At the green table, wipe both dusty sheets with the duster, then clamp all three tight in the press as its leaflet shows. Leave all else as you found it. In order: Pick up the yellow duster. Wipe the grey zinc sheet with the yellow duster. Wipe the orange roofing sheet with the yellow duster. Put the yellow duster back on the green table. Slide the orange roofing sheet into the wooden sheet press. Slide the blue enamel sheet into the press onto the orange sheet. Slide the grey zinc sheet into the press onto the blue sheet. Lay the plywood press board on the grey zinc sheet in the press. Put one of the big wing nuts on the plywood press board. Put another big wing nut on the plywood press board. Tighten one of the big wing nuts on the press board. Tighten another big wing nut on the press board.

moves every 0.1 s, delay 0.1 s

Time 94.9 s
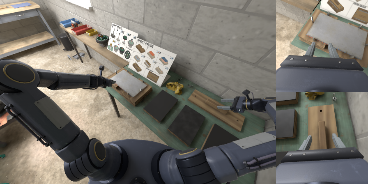C553 R653663344451574545568500573070e633585267 L452648386526571566593500463044e416552296

R496520501
R498512501500500500460
R498506500500500500460
R499502500500500499460
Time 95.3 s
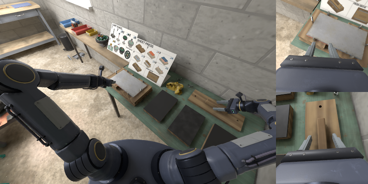C553 R652672345451574545568501573070e634589269 L452648386526571566593500463044e416552296

hold
R500499499501500500460
R499499499501500500460
R499499499500500500467
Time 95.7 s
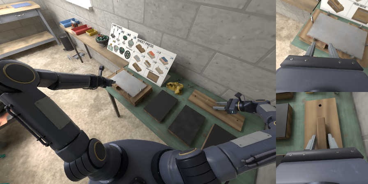C553 R652673345451575545568500573033e634589269 L452648386526571566593500463044e416552295

hold
hold
hold
hold
R499479499e498490496
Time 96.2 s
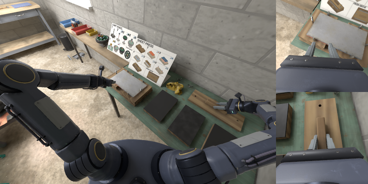C553 R652673345451575545568500573028e634589269 L452648386526571566593500463044e416552295

R497459500e494478494
R486446503501498500500
R472448504501495500500
R462454507500494500500
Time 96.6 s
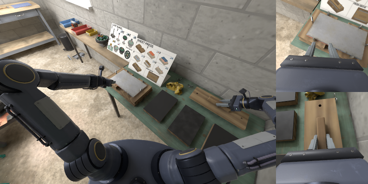C553 R650660345451575545567501574028e631581267 L452648386526571566593500463044e416552295

R456459509500494500500
R453466510500495500500
R452470511501495501500
R449472512501495501500
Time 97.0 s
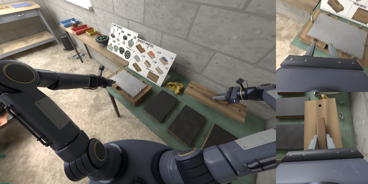C553 R633644349448575540562500579028e624567266 L452648386526571566593500464044e416552295

R450475512500496500500e485482500
R448476514500497500500
R447479514500497500500
R448482513501497501500
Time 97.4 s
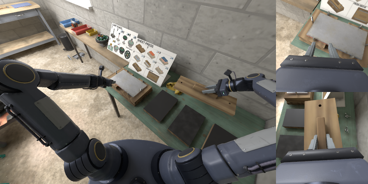C553 R612634355446575538557500582028e617558266 L452648386526571566593500463044e416552295

R447482514501497501500
R448484515
R446486516500498500500
R447489515
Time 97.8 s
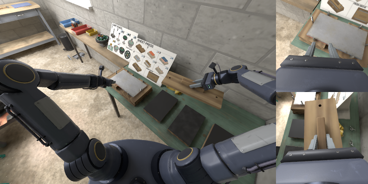C553 R590628361444575536555500584028e610553269 L452648386526571566593500464044e416552295

R448490515e491498515
R447491516e492500517
R446492516
R447495516
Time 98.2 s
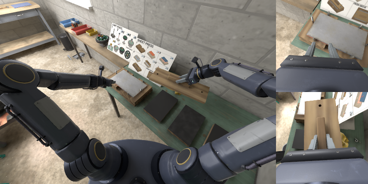C553 R568625368444575535554500584028e606552275 L452648386526571566593500464044e416552295

R446496517
R448498517
R447499518501501501500
R448501518501502500500
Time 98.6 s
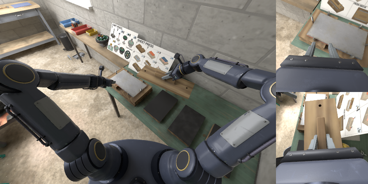C553 R545625375444575535554501584028e599552284 L452648386526571566593500464044e416552295

R449502518500502500500
R448505518500502500500
R449508518500503501500e470510530
R450509518501503501500e468511529
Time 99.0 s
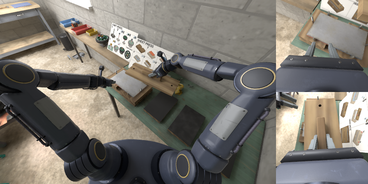C553 R523627383445575537556501583028e587553296 L452648386526571566593500464044e416552295

R452511519501504500500e464512528
R452514520501504500500e459513527
R453517520501505500500e457515525
R454520520501505500500e454518523
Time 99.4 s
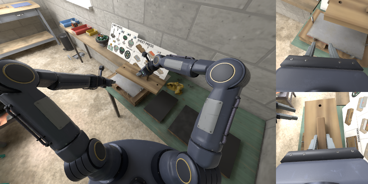C553 R502633391447575540561501579028e573557307 L452648386526571566593500464044e416552295

R457520519500505500500
R463519516500505501500
R471516513501504501500
R485508507
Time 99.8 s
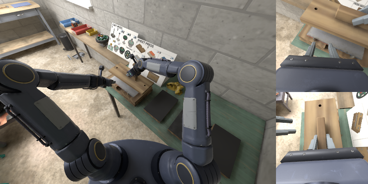C553 R483642399450575543566501575028e554565315 L452648386526571566593500464044e417552295

R497500503501501500500
hold
hold
hold
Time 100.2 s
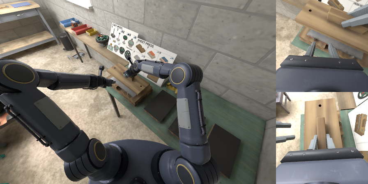C553 R479645401451575545568500573028e549567316 L452648386526571566593500463044e417552295

hold
R502498498
R503498498
hold
hold
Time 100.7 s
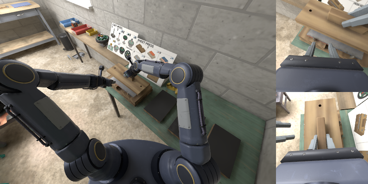C553 R480645401451575545568500573028e549567316 L452648386526571566593500463044e417552295

hold
R502501499
R503505500
R503508499
R502507499
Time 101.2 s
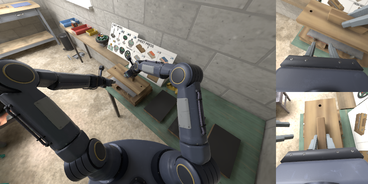C553 R480646401451575545568500573028e549568317 L452648386526571566593500463044e417552295

R501507498
R501506499
R501503498
hold
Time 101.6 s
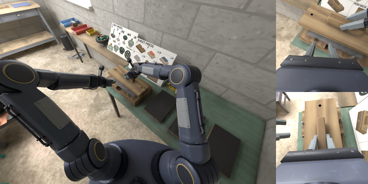C553 R480650401451575545568500573028e549570318 L452648386526571566593500463044e417552295

hold
R501497499
R501498499
R501503499
R501508498
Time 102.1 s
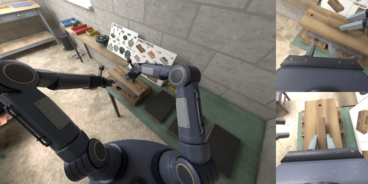C553 R480651401451575545568500573028e549570318 L452648386526571566593500463044e417552295

R501510498
R501510499500501500524
R501506499
hold
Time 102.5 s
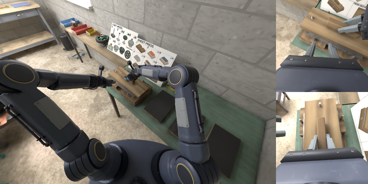C553 R480656401451575545568500573028e549572319 L452648386526571566593500463044e417552295

hold
R501501498
hold
hold
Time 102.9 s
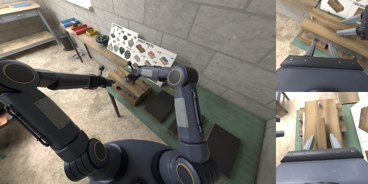C553 R480656402452575545569500573052e548573320 L452648386526571566593500463044e417552295

hold
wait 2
R503480497
R508462494500500501520
R522460487500503501500
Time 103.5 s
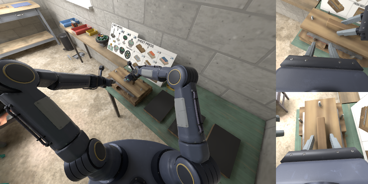C553 R480654401452575545569500573052e549571319 L452648386526571566593500463044e417552295

R537476480499506502500
R549486481499507502500
R555494486499507502500
R556498491499507501500
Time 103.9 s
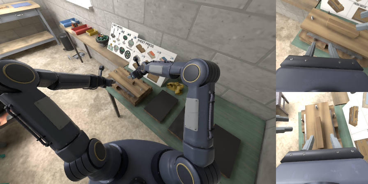C553 R493642395453574548573502568062e559559310 L452648386526571566593500463044e417552295

R556501494499507500500
R556503496499507500500
R556504498499507501500
R557505500499507500500
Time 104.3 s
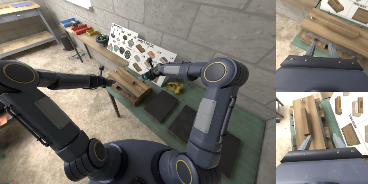C553 R516643393457574552580504560072e572555305 L452648386526571566593500463044e417552295

R557506502498507500500
R555507503498507500500
R556508505499507500500
R556509506499508499500e525510497
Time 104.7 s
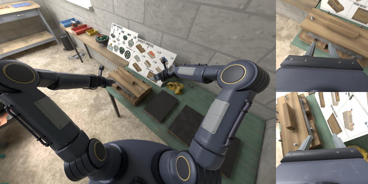C553 R540645394462575554585505552072e584556301 L452648386526571566593500463044e417552295

R556510508499508499500e523512499
R554511509499508499500
R555512511499508499500
R554512512498508499500
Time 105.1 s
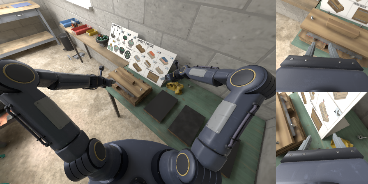C553 R562650398469576557591505542072e593561300 L452648386526571566593500464044e416552295

R553513514498508499500
R552514516499508498500
R550515518499508498500
R548517521499509498500
